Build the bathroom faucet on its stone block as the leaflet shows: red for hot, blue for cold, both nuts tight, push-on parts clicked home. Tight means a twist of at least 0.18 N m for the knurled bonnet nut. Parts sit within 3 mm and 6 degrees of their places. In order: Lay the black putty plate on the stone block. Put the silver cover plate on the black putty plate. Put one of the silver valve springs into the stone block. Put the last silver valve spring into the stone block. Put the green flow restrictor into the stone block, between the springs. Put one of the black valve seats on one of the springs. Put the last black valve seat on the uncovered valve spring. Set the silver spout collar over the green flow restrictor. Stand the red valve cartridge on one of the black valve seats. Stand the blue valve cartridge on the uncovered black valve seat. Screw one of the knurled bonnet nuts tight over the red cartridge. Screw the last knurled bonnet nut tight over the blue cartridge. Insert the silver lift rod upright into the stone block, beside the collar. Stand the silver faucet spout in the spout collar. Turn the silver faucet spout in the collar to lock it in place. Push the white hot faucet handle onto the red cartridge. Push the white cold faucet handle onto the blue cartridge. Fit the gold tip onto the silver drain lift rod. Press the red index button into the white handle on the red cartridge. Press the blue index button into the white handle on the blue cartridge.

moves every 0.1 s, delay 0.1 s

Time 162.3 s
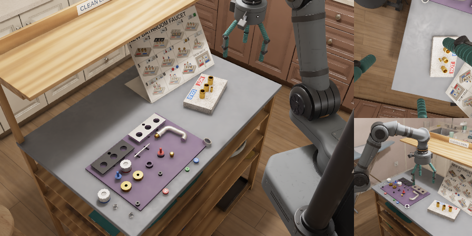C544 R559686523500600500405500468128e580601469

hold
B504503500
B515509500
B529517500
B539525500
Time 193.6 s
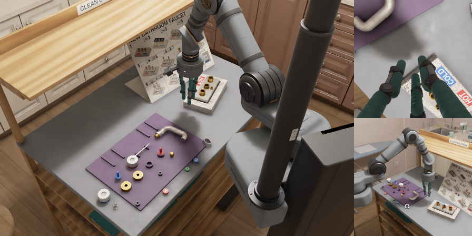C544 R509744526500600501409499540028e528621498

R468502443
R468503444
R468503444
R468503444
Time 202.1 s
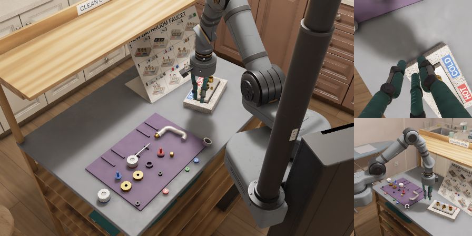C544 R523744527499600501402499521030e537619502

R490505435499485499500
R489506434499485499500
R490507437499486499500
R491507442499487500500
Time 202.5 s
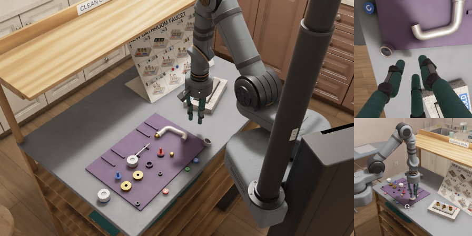C544 R518746499500600501400500499031e527614490

R492508447499488500500e473505474
R493509454499489499500
R493509458499491499500e483508474
R494509462499491500500
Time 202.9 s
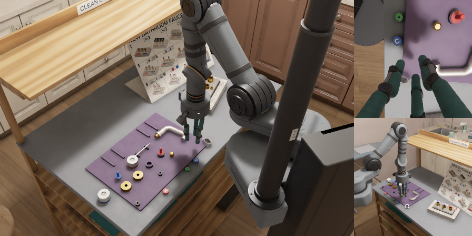C544 R514750475500600500402500480031e513617476

R495511460499491500500e490512469
R494514458500490500500e485516468
R494516465500491500500e486517475
R496516478500494500500e491517485
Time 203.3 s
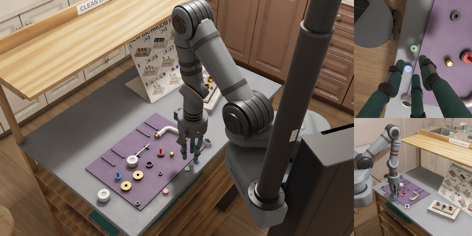C544 R512754460500600500405500468031e509621466

R498511491500497500500
hold
hold
R500500500
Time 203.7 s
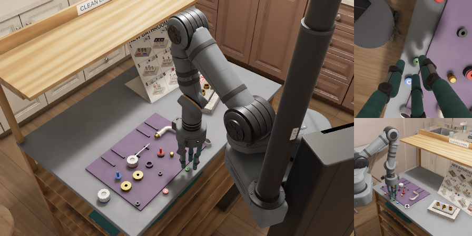C544 R511758456500600500407500464031e506626462

hold
R500503500
R500508500
R500512499e500513500
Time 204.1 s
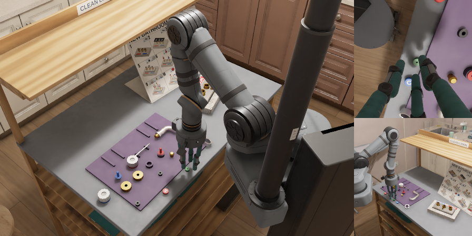C544 R511760456500600500407500464031e506628463

R500515499e502515498
R500513499e502512498
R500509500500499500477e502509498
R500505500
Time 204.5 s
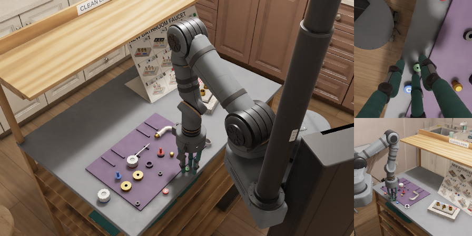C544 R511765456500600500407500464031e506632462

R500503500
hold
hold
hold
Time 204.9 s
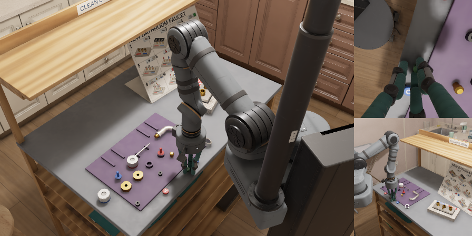C544 R511766456500600500407500463019e506634462

R500491500500501500500
R500481502500502500500e512479488
R503471513500504500500e523470486
R506465527500508500500
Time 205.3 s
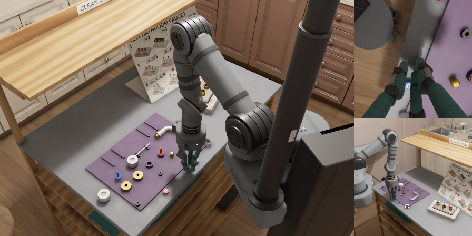C544 R511759458500600500406500466017e511626458

R509467543499510500500e528471506
R511474556499511499500e528481514
R512480562499512500500e525489525
R514484564500512500500e521493531
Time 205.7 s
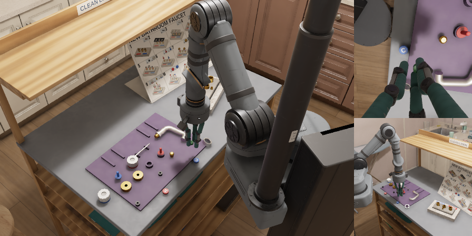C544 R515747476500600499402500479017e521617461

R514487565501512500500
R513490565501512500500
R513493565501511500500
R513495565501511500500
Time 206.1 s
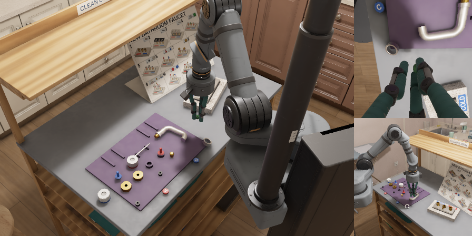C544 R521742504500600499400500497017e529616475

R513496566501512501500
R513497566501512501500
R514499565501512501500
R513501564501511500500
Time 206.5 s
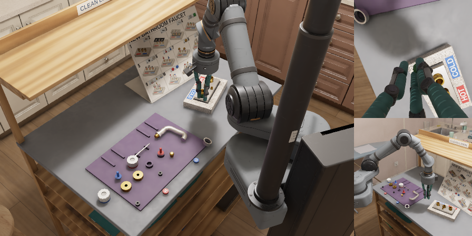C544 R527740532500600499401500515017e535623491

R511503559501510501500
R510504551502509501500
R507506537502507501500
R504507522502504500500
